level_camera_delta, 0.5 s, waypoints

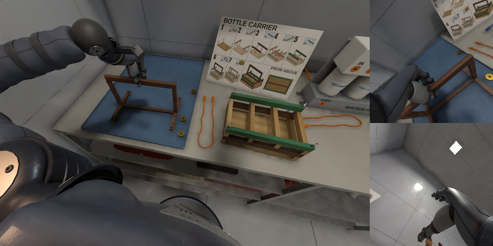R 136 -263 270, 23 2 97, -5 -100 3, 96, tips 15 -12 123, 21 106 124, 4 106 125, -13 107 122, -28 104 102. L -168 350 438, 0 100 -1, -29 -1 -96, 10, tips 16 -33 125, 22 -58 127, 4 -57 125, -12 -54 123, -27 -53 110. Base. Head 25 55. Camera 524, 0 82 57, 100 0 0

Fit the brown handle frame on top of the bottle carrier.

R500500500i500500500r500500500 L654378463500502500490t500489497i499506498m500500500r500502499l500500500 E501499
